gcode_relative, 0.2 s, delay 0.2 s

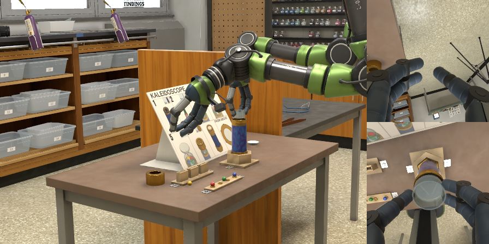R 582 -93 191, 0 0 -100, 0 -100 0, 38, tips 0 -27 145, 12 27 146, -12 28 146. L 410 423 237, 47 29 -84, -2 95 31, 14, tips 0 17 145, 12 -14 147, -12 -15 147. Base. Camera -581 1553 540, 64 -74 -19, -76 -65 -2

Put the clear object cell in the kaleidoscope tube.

T1 G91 G1 X0.5 Y-0.3 Z-4.9 A0.0 B0.0 C0.0 S23.2
T2 G91 G1 X0.0 Y0.0 Z0.0 A0.0 B0.0 C0.0 S14.0
